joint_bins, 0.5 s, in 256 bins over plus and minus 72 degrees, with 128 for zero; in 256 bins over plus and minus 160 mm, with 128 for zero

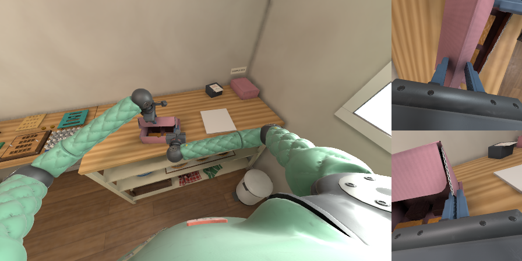R joints 49 32 -91 117 -33 -97 95, 698 -48 100, 97 -20 -14, -20 -98 0, 3. L joints 52 34 -60 115 46 -96 -36, 736 72 169, 34 -6 -94, -92 17 -34, 34. Torso joints 808. Base. Head -15 49. Camera 137 -20 713, 63 -17 -76, -26 -97 0

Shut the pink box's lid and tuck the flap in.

127 128 128 130 127 126 127 35 128 128 128 128 128 128 128 76 128 128 128 128 128 128
